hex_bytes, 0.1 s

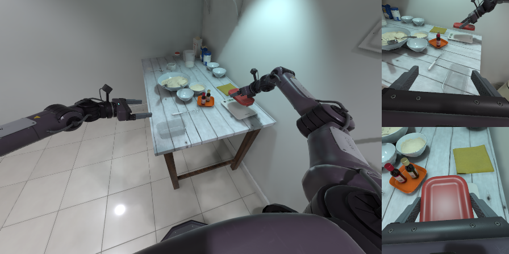R 309 457 720, -33 69 64, 90 2 44, 97. L -222 379 475, 75 38 55, 59 1 -81, 110. Camera 576, 0 73 68, 100 0 0

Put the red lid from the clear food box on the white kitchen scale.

7778398877D67F78253528008007FF80080080000F
